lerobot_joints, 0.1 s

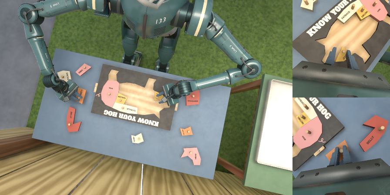R joints 78 66 -98 93 -75 48 -45, 498 -300 74, 24 43 -87, 88 -48 0, 12. L joints 65 63 -90 124 -116 46 7, 399 148 79, 29 -46 -84, -85 -52 -1, 31. Torso joints 463. Base. Camera 500 84 1245, -8 -1 -100, -23 97 1
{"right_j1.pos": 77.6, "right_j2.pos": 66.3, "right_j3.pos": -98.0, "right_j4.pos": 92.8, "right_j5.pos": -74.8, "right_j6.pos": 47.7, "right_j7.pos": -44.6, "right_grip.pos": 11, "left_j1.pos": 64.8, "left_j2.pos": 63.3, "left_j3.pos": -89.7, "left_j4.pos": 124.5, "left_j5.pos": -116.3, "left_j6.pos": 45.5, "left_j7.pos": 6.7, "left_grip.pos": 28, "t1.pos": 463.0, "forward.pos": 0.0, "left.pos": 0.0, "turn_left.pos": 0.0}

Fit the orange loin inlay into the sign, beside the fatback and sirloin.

{"right_j1.pos": 80.5, "right_j2.pos": 66.9, "right_j3.pos": -99.5, "right_j4.pos": 99.8, "right_j5.pos": -83.2, "right_j6.pos": 45.5, "right_j7.pos": -27.8, "right_grip.pos": 6, "left_j1.pos": 66.1, "left_j2.pos": 65.0, "left_j3.pos": -90.1, "left_j4.pos": 127.2, "left_j5.pos": -122.4, "left_j6.pos": 48.1, "left_j7.pos": 20.2, "left_grip.pos": 28, "t1.pos": 461.3, "forward.pos": -0.1, "left.pos": 0.1, "turn_left.pos": 0.0}
